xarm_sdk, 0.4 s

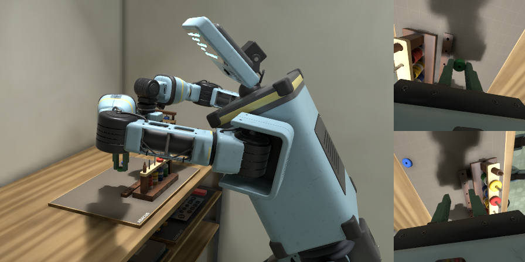R 523 -72 148, -1 0 -100, -100 1 1, 38. L 544 74 101, 1 0 -100, 100 -1 1, 24. Base. Camera -96 1141 573, 32 -91 -26, -94 -34 5
right.set_servo_cartesian([522.5, -71.8, 148.5, 179.6, 0.2, -90.4])
right.set_gripper_position(296)
left.set_servo_cartesian([543.6, 74.2, 101.1, 179.4, 0.0, 89.5])
left.set_gripper_position(187)
base.move(0.0, 0.0, 0.0)

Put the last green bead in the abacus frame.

right.set_servo_cartesian([600.6, -118.5, 105.4, 179.9, 0.1, -90.5])
left.set_servo_cartesian([491.3, 45.4, 146.0, 179.7, 0.1, 89.5])
left.set_gripper_position(0)
base.move(0.0, -0.2, 0.0)
